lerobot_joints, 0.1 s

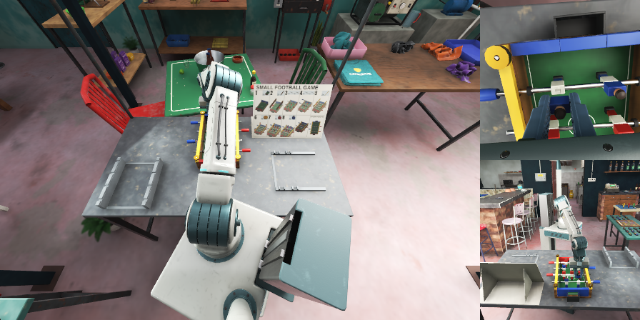R joints 73 64 27 65 -29 58 22, 394 -565 118, 0 0 -100, -91 -41 0, 22. Torso joints 593. Base. Head -67 56. Camera -48 84 812, 21 -51 -83, -92 -39 0
{"j1.pos": 73.0, "j2.pos": 63.6, "j3.pos": 26.9, "j4.pos": 65.0, "j5.pos": -28.8, "j6.pos": 57.6, "j7.pos": 22.0, "grip.pos": 20, "t1.pos": 592.6, "forward.pos": 0.0, "left.pos": 0.0, "turn_left.pos": 0.0, "pan.pos": -67.3, "tilt.pos": 56.1}

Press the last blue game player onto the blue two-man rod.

{"j1.pos": 72.8, "j2.pos": 64.2, "j3.pos": 27.0, "j4.pos": 64.5, "j5.pos": -28.8, "j6.pos": 57.1, "j7.pos": 21.7, "grip.pos": 11, "t1.pos": 592.6, "forward.pos": 0.0, "left.pos": 0.0, "turn_left.pos": 0.0, "pan.pos": -67.2, "tilt.pos": 56.0}
